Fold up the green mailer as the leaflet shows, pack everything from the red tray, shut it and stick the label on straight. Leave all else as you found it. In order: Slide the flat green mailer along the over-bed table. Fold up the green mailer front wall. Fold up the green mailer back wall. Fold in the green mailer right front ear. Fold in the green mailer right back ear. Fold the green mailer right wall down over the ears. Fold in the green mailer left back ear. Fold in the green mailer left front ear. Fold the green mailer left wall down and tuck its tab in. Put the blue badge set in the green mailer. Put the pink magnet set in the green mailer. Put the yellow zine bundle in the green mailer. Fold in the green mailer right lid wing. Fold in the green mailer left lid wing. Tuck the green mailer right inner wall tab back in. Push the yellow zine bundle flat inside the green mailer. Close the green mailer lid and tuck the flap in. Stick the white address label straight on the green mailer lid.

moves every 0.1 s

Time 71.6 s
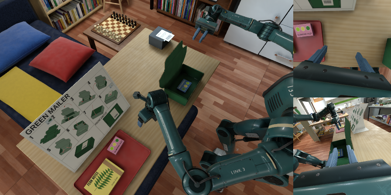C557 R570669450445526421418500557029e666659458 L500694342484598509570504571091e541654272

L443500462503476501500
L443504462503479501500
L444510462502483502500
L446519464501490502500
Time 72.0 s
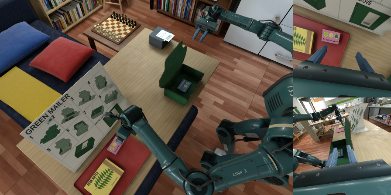C557 R570669450445526421418500557029e666659459 L476697325481598508546502589091e541653270

L451525468500497501500
L471518481
L490507494
hold
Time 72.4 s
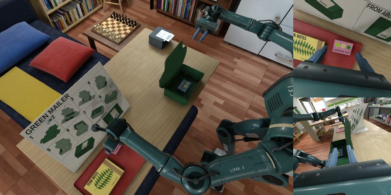C557 R570669450445526421418500557029e666659459 L465703318480598508545502589091e540653275

hold
hold
hold
L499517500
L498533500
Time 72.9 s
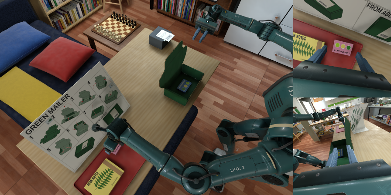C557 R570669450445526421418500557029e666659458 L465705318480598508545502589091e540654275

L499534501
L500523501
L500512500
hold
